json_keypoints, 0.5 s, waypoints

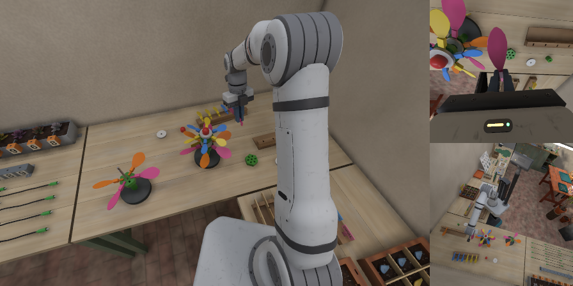R 549 173 241, -22 -18 -96, 60 -80 1, 8. Base. Head 11 53. Camera -4 165 801, 59 12 -80, 20 -98 0
{"arm": {"points": [576.0, 194.8, 355.6, 540.6, 184.6, 240.6, 557.6, 162.1, 240.8]}, "base": [0.0, 0.0, 0.000], "head": [0.199, 0.930]}

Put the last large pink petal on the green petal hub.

{"arm": {"points": [471.7, 361.3, 395.9, 437.9, 346.7, 280.9, 456.5, 327.6, 281.0]}, "base": [0.2, 0.0, 0.000]}
